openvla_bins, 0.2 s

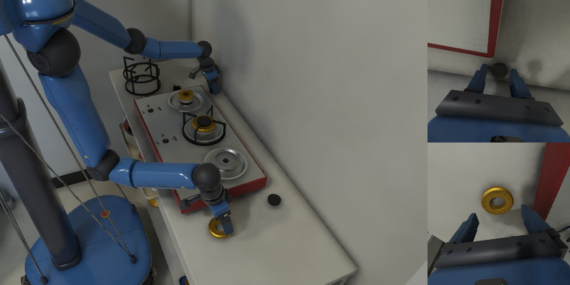R 25 236 1133, 19 64 74, -40 -64 66, 94. L -1 -257 1719, 20 64 74, -40 -64 66, 50. Base. Camera 1007, 4 -73 -68

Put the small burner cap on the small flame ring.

128 128 128 128 128 128 254 128 128 128 128 128 128 27 128 128 128
